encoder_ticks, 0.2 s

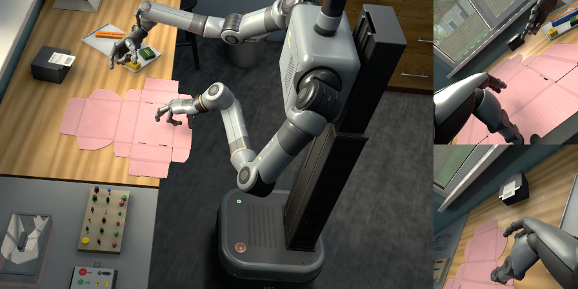R joints 35 27 10 53 75 -76 24, 668 -282 850, -11 94 -33, 88 -6 -47, 51, tips 17 0 123, 28 92 125, 6 44 75, -13 40 67. L joints 25 24 -74 107 -19 -78 81, 458 -54 801, 21 -2 -98, -97 9 -21, 96, tips 17 13 122, 29 -106 124, 6 -107 125, -12 -32 90. Torso joints 657. Base. Camera 446 1205 2095, -8 -67 -74, -99 -1 11
2441,2357,2157,2648,2896,1179,2323,51,17,0,123,28,92,125,6,44,75,-13,40,67,2330,2318,1205,3263,1835,1155,2973,96,17,13,122,29,-106,124,6,-107,125,-12,-32,90,657,0,0,2048

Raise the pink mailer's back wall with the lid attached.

2442,2358,2157,2646,2896,1180,2323,50,17,1,123,28,91,125,6,44,75,-13,40,67,2330,2318,1205,3262,1835,1156,2973,96,17,13,122,29,-105,124,6,-106,125,-12,-32,89,657,0,0,2048
